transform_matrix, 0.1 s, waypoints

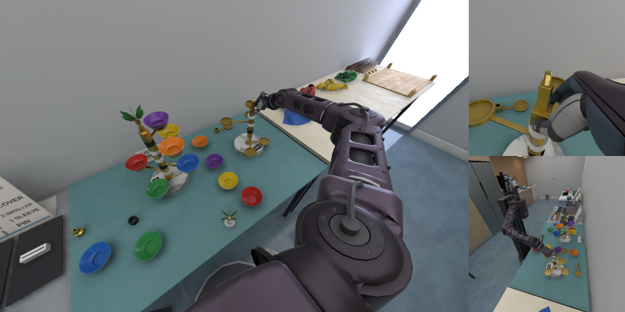R 587 -491 236, 40 40 -82, 79 -61 9, 9, tips 12 24 104, 13 54 106, 5 38 52, -9 36 47, -18 35 42. Base. Head -36 49. Camera 114 -49 659, 53 -38 -76, -58 -81 0
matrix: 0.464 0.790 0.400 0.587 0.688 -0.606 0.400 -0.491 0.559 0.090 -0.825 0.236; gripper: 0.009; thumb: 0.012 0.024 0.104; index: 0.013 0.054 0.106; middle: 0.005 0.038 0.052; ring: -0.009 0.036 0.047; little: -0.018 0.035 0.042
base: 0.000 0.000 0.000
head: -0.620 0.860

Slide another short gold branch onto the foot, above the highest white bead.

matrix: 0.466 0.790 0.399 0.587 0.688 -0.607 0.399 -0.491 0.557 0.089 -0.826 0.236; gripper: 0.000; thumb: 0.012 0.023 0.104; index: 0.013 0.055 0.106; middle: 0.005 0.038 0.053
base: 0.000 0.000 -0.001
head: -0.606 0.860
